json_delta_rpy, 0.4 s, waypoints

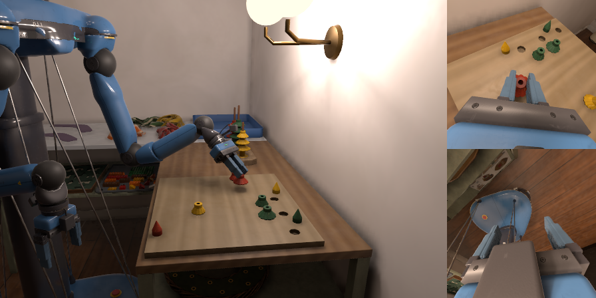R 202 -227 763, 0 0 -100, -8 -100 0, 94. L 625 172 885, 70 -31 -64, -41 -91 0, 25. Base. Camera 794 -829 1276, -22 93 -29, 97 23 1

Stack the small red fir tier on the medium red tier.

{"right": {"position": {"x": 0.1, "y": -0.2, "z": -0.4}, "rotation": {"roll": 0.0, "pitch": -0.3, "yaw": 0.3}}, "left": {"position": {"x": 0.0, "y": 0.0, "z": 25.0}, "rotation": {"roll": -0.1, "pitch": 0.0, "yaw": 0.0}, "grip": 0.00}, "base": {"forward": 0.1, "left": -0.3, "turn_left": 0.0}}
